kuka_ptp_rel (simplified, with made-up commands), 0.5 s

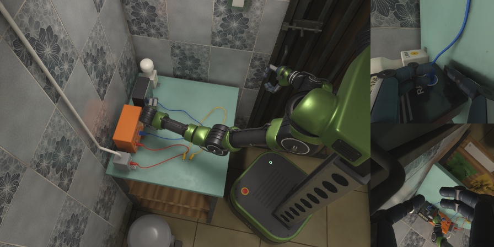R joints -34 -41 144 -59 -47 -99, 382 -134 954, 64 18 -74, -75 36 -56, 24, tips 0 -21 130, 12 20 130, -12 20 130. L joints 18 33 52 21 -72 -73, 746 279 826, 61 -66 -45, -22 40 -89, 28, tips 0 37 142, 12 -8 130, -12 -10 130. Torso joints 609. Base. Camera 36 731 2156, 34 -32 -89, -71 -70 -2

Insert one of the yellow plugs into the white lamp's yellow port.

R: PTP_REL {A1 -3.48, A2 17.44, A3 -11.00, A4 5.78, A5 -17.36, A6 3.26}
R: GRIP(24.4)
L: PTP_REL {A1 -7.54, A2 -13.86, A3 35.86, A4 -21.43, A5 -17.20, A6 9.37}
L: GRIP(34.0)
L: SET_thumb({thumb_x 0.0, thumb_y -6.9, thumb_z -11.2})
L: SET_index({index_x 0.0, index_y -12.3, index_z 1.6})
L: SET_middle({middle_x 0.0, middle_y -11.6, middle_z 1.3})
